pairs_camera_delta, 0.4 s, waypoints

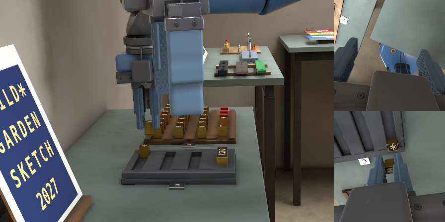R -33 18 977, 5 97 23, -99 2 13, 16. L 9 -20 529, 5 97 22, -14 -21 97, 94. Base. Camera 1125, -5 -97 -22

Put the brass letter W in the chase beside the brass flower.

R: position x=-11 y=+17 z=-29 rotation rx=-0.3 ry=+0.0 rz=+0.1 grip=-16 | L: position x=+0 y=+0 z=+0
